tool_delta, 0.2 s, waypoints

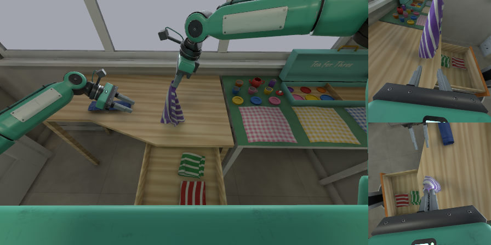R -32 351 462, -37 93 1, 0 -1 100, 2. L -236 468 454, 82 58 0, 0 -1 -100, 40. Base. Head 0 52. Camera 1394, 0 79 61, 100 0 0

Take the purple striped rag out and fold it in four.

R500500500500500500498 L500500500
